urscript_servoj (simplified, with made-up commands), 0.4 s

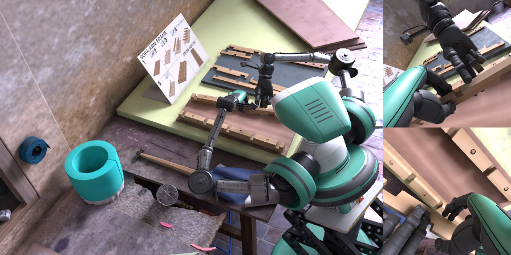R joints 132 53 -92 103 138 -85 116, 479 -56 195, -45 85 -26, 10 -24 -97, 42, tips 15 18 124, 24 75 125, 7 75 125, -10 41 65, -22 40 58. L joints 112 45 -66 115 95 -59 11, 524 -22 197, 5 -28 -96, -45 85 -27, 7, tips 15 -35 124, 24 -57 126, 6 -57 125, -10 -43 56, -22 -42 51. Torso joints 61. Base. Camera -361 953 1445, 56 -43 -71, -69 -71 -12
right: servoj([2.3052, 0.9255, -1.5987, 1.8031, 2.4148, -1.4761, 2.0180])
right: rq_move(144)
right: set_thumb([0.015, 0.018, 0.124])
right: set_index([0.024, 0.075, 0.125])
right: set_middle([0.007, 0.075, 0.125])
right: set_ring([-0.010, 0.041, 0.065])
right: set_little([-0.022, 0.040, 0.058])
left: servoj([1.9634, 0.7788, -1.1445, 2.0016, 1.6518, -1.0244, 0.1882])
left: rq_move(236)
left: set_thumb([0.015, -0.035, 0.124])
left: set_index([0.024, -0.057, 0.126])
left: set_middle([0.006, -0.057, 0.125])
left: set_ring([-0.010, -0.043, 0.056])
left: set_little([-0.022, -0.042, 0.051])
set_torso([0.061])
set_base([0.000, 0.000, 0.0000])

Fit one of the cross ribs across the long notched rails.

right: servoj([2.3031, 0.9256, -1.5998, 1.8009, 2.4140, -1.4756, 2.0152])
right: rq_move(145)
right: set_thumb([0.016, 0.019, 0.124])
right: set_middle([0.006, 0.075, 0.125])
right: set_ring([-0.010, 0.040, 0.066])
right: set_little([-0.021, 0.039, 0.060])
left: servoj([1.9624, 0.7766, -1.1461, 1.9989, 1.6499, -1.0229, 0.1876])
left: rq_move(255)
left: set_thumb([0.016, -0.051, 0.119])
left: set_index([0.022, -0.048, 0.123])
left: set_middle([0.005, -0.049, 0.121])
left: set_ring([-0.011, -0.043, 0.055])
set_base([-0.094, -0.005, 0.0892])
